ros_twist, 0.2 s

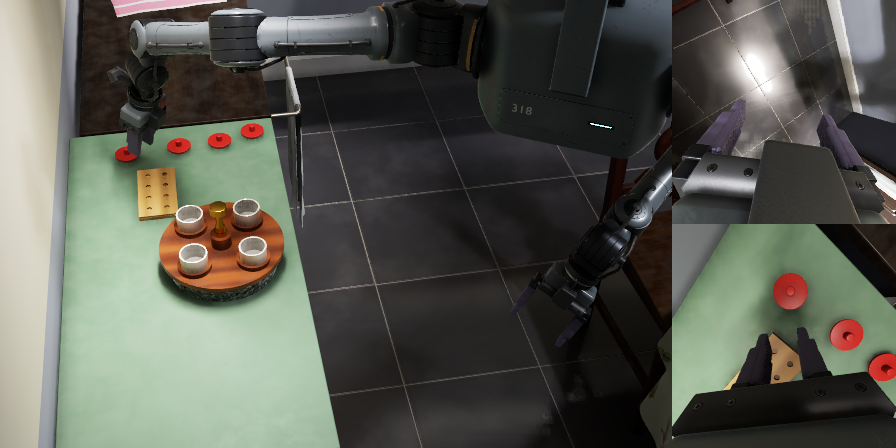R 82 -856 934, -4 -24 -97, -99 15 0, 34. L 161 34 789, 26 -38 -89, -15 -92 35, 94. Base. Camera 1464 86 2193, -69 -25 -68, -34 94 0

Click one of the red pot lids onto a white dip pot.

right_twist: {linear: {x: -0.076, y: -0.190, z: -0.053}, angular: {x: 0.00, y: 0.00, z: 0.00}}
right_gripper: {position: 0.034}
left_twist: {linear: {x: 0.000, y: 0.000, z: 0.000}, angular: {x: 0.00, y: 0.00, z: 0.00}}
left_gripper: {position: 0.094}
cmd_vel: {linear: {x: 0.000, y: 0.000}, angular: {z: 0.00}}
